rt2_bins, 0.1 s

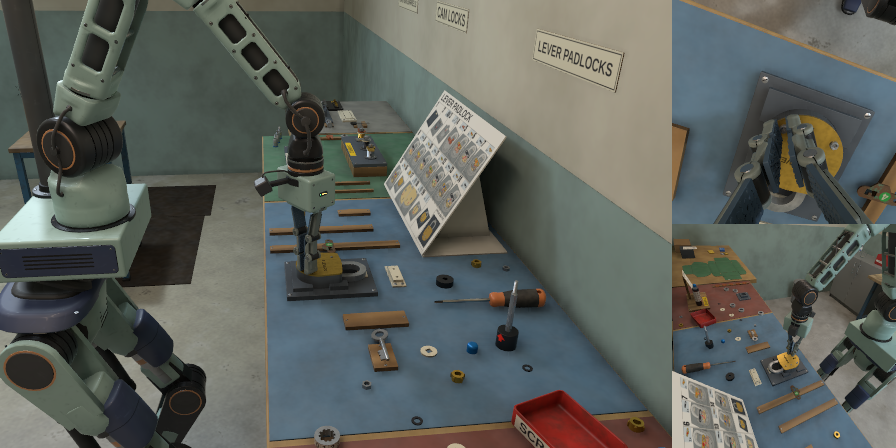R 428 -88 61, 1 0 -100, -57 82 -1, 8. Base. Camera 362 -1042 590, 11 90 -43, 99 -12 1

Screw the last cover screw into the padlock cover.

0 128 128 128 128 128 88 241 128 128 128
